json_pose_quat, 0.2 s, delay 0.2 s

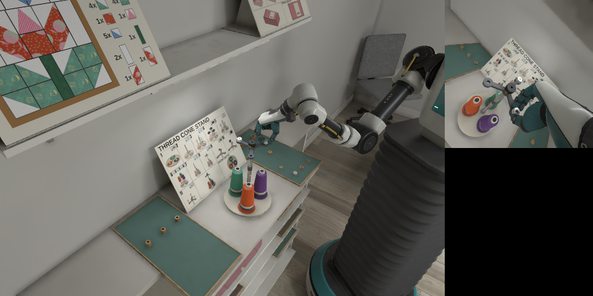R 565 -252 300, 0 -1 -100, 73 -68 1, 11, tips 15 33 125, 24 58 125, 7 60 125, -10 41 59, -21 40 54. Base. Camera 1026 529 941, -28 -75 -61, -94 34 1
{"arm": {"position": [0.565, -0.252, 0.300], "rotation": [0.004, 0.917, 0.400, 0.000], "gripper": 0.011, "thumb": [0.015, 0.033, 0.125], "index": [0.024, 0.058, 0.125], "middle": [0.007, 0.060, 0.125], "ring": [-0.010, 0.041, 0.059], "little": [-0.021, 0.040, 0.054]}, "base": [0.000, 0.000, 0.000]}

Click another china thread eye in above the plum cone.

{"arm": {"position": [0.565, -0.253, 0.304], "rotation": [0.003, 0.916, 0.401, -0.001], "gripper": 0.000, "thumb": [0.016, 0.041, 0.122], "index": [0.023, 0.054, 0.124], "middle": [0.006, 0.057, 0.124], "ring": [-0.011, 0.042, 0.057], "little": [-0.022, 0.041, 0.052]}}
